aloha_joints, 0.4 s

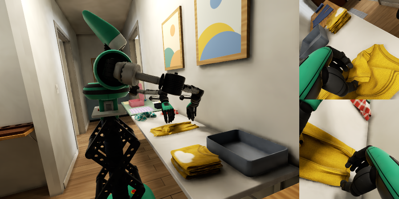R joints 72 32 -87 72 100 -53 -50, 532 -71 77, 0 -7 -100, 17 98 -7, 30, tips 15 24 124, 21 70 125, 4 69 126, -12 70 122, -28 72 109. L joints 51 37 -73 103 85 -56 -47, 361 -17 76, -1 -8 -100, 15 99 -8, 30, tips 15 -24 125, 21 -69 125, 4 -70 126, -12 -70 122, -27 -72 109. Torso joints 330. Base. Camera -28 -964 408, 28 95 -16, 95 -29 -9
[0.889, 0.650, -1.272, 1.797, 1.492, -0.975, -0.817, 0.32, 0.015, -0.024, 0.125, 0.021, -0.069, 0.125, 0.004, -0.070, 0.126, -0.012, -0.070, 0.122, -0.027, -0.072, 0.109, 1.250, 0.560, -1.511, 1.259, 1.749, -0.917, -0.875, 0.32, 0.015, 0.024, 0.124, 0.021, 0.070, 0.125, 0.004, 0.069, 0.126, -0.012, 0.070, 0.122, -0.028, 0.072, 0.109, 0.330, 0.000, 0.000, 0.000]

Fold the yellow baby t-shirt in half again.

[0.863, 0.843, -1.288, 2.046, 1.280, -0.864, -0.435, 0.32, 0.015, -0.024, 0.125, 0.021, -0.070, 0.126, 0.004, -0.071, 0.126, -0.012, -0.070, 0.122, -0.028, -0.071, 0.110, 1.256, 0.863, -1.553, 1.670, 1.639, -0.777, -0.589, 0.31, 0.015, 0.023, 0.125, 0.021, 0.070, 0.125, 0.004, 0.070, 0.126, -0.013, 0.070, 0.122, -0.028, 0.072, 0.109, 0.330, 0.000, 0.000, 0.000]
